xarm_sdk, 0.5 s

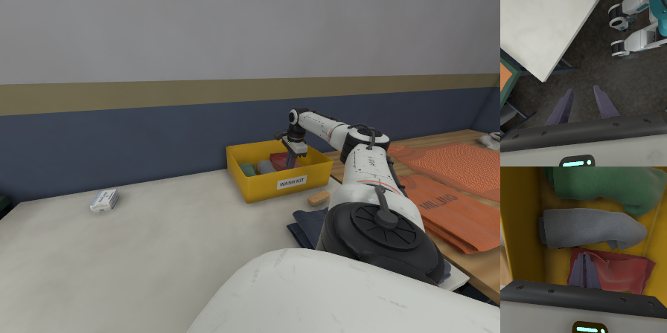R 245 -811 41, 9 -11 -99, 64 -76 14, 4. L 365 315 222, 15 -10 -98, -99 -1 -15, 51. Base. Head -66 29. Camera 107 -83 462, 36 -80 -48, -91 -41 0
right.set_servo_cartesian([245.0, -811.1, 40.5, 171.9, 0.1, 40.1])
right.set_gripper_position(24)
left.set_servo_cartesian([364.7, 315.1, 221.5, -171.4, -5.8, -90.5])
left.set_gripper_position(337)
base.move(0.0, 0.0, 0.0)
head.move(-65.9, 28.6)

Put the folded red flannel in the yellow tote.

right.set_servo_cartesian([246.6, -808.2, 36.4, 172.1, 0.1, 39.3])
right.set_gripper_position(0)
left.set_servo_cartesian([364.8, 315.1, 221.5, -171.4, -5.8, -90.5])
